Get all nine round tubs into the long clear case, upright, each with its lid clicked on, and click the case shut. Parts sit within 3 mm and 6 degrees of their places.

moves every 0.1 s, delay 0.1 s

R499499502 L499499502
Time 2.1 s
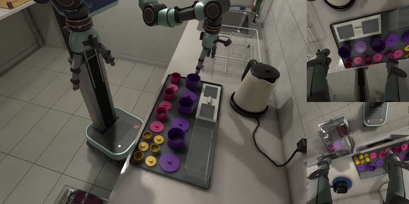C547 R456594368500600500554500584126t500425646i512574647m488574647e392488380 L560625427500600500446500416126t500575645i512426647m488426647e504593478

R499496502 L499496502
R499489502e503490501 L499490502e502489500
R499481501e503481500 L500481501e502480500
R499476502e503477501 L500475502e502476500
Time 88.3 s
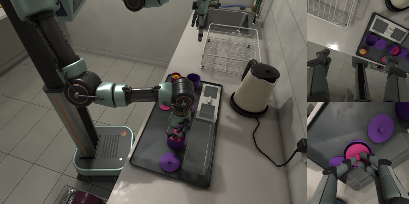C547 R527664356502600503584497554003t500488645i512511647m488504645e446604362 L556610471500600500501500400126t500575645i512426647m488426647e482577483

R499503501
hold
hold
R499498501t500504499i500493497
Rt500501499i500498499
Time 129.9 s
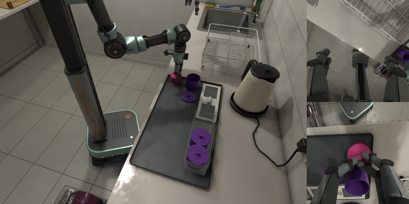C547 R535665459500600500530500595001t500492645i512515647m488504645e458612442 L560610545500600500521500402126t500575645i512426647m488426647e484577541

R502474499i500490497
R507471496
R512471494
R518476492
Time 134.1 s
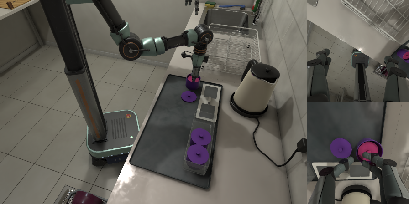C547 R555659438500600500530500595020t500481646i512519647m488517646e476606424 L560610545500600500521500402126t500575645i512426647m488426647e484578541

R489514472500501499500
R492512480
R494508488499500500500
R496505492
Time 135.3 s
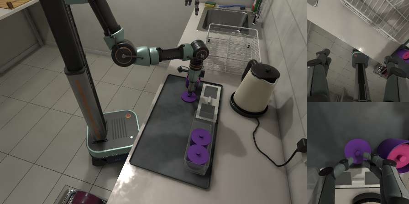C547 R551671427500600500530500595020t500481646i512519647m488517646e472606417 L560610545500600500521500402126t500575645i512426647m488426647e484577541

R498512501
R499508500
R499504500
hold
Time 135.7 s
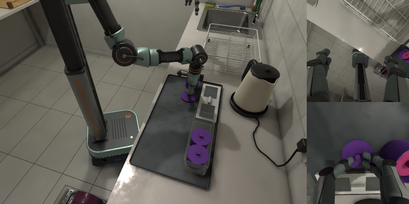C547 R551675427500600500530500595020t500481646i512519647m488517646e472607418 L560610545500600500521500402126t500575645i512426647m488426647e484577541

hold
R498499501
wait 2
R499499500
Rt500505500i500495500m500496500
hold
R499500501t500505500
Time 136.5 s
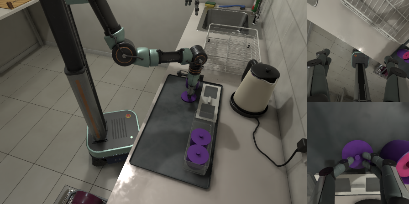C547 R551675427500600500530500595017t500483646i512517647m488516646e472607418 L560610545500600500521500402126t500575645i512426647m488426647e484577541

R499500501t500505500i500495500m500496500
Rt500505500i500499500m500496500
Rt500505500m500496500
Rt500500499i500501500m500496500
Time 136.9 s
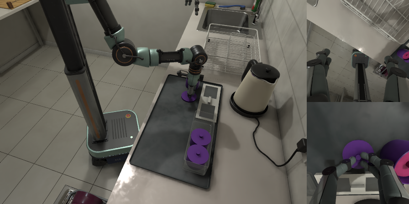C547 R551675427500600500530500595008t500488646i512514647m488511646e472607418 L560610545500600500521500402126t500575645i512426647m488426647e484577541

Rt500499500m500496501
Rm500496501
Rm500495500
Rt500503499i500498499m500499499
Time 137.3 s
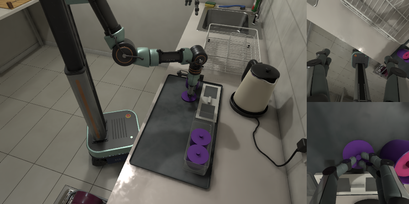C547 R551675427500600500530500595007t500487646i512515647m488507647e472607418 L560610545500600500521500402126t500575645i512426647m488426647e484577541

Rt500507497i500495498m500497497
Rt500509496i500493497m500496497
Ri500493498
R499497500
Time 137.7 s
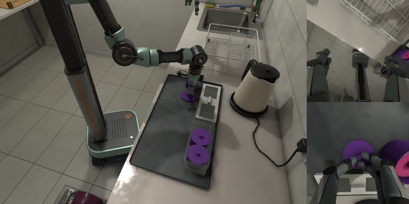C547 R551676427500600500530500595002t500490645i512514646m488503644e472607418 L560610545500600500521500402126t500575645i512426647m488426647e484577541

R498492500t500506498
R499484501i500492498
R499475502
R500468505
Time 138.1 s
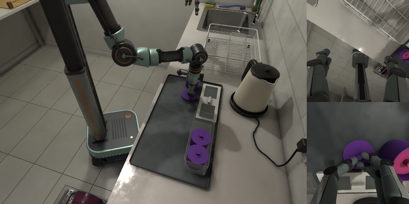C547 R551671427500600500530500595000t500491645i512514647m488502644e471606417 L560610545500600500521500402126t500575645i512426647m488426647e484577541

R501466509
R504468514
R506477520
R508485527
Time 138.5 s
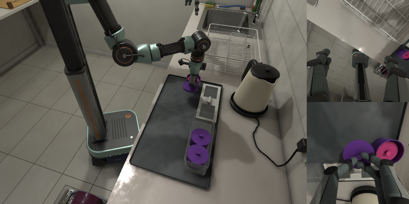C547 R552658432500600500530500595000t500491645i512514647m488502644e474606420 L560610545500600500521500402126t500575645i512426647m488426647e484577541

R509492533
R509498533i500491497m500499500
R508500529
R505501521
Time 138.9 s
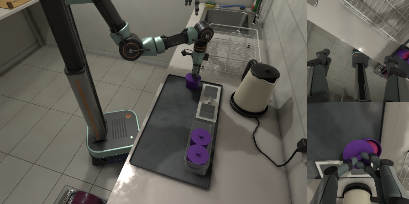C547 R557656445500600500530500595000t500491645i512514647m488502644e479606432 L560610545500600500521500402126t500575645i512426647m488426647e484577541

R503501513
R501500507
hold
R499499501
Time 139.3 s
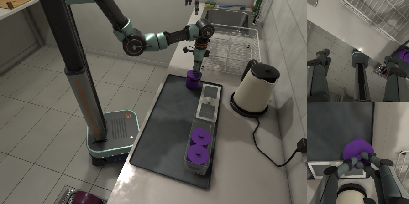C547 R558656450500600499530501595000t500491645i512514647m488502644e480605435 L560610545500600500521500402126t500575645i512426647m488426647e484578541

hold
hold
R499503499
R498508498
R498511498
